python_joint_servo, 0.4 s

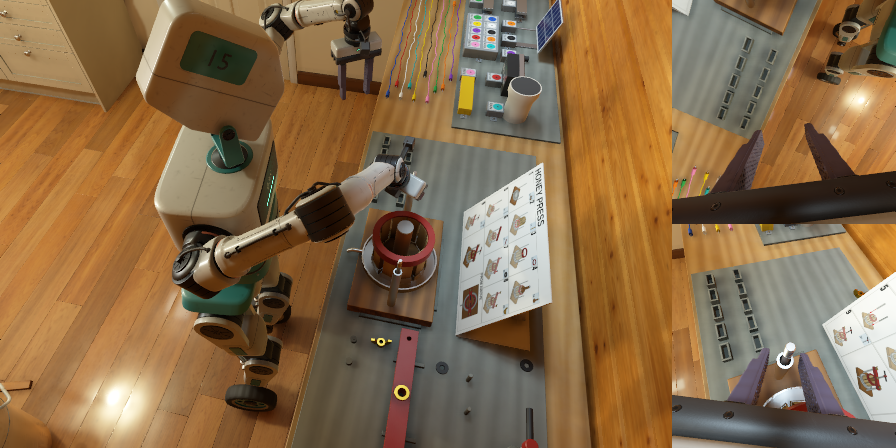R joints 127 -4 -126 89 -60 27 23, 501 159 193, 32 47 -82, 83 -56 0, 44. L joints 165 77 -131 110 -65 115 -32, 321 410 319, 0 0 -100, -90 -43 0, 62. Torso joints 398. Base. Camera 365 -685 1178, -5 58 -81, 100 9 0
right.servo_j([2.220, -0.062, -2.203, 1.551, -1.048, 0.476, 0.398])
right.gripper.move(0.044)
left.servo_j([2.871, 1.342, -2.285, 1.913, -1.131, 2.012, -0.556])
left.gripper.move(0.062)
torso.move(0.398)
base.move(0.000, 0.000, 0.000)

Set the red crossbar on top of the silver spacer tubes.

right.servo_j([2.249, -0.033, -2.188, 1.583, -1.039, 0.493, 0.396])
left.servo_j([2.872, 1.342, -2.285, 1.914, -1.130, 2.013, -0.555])
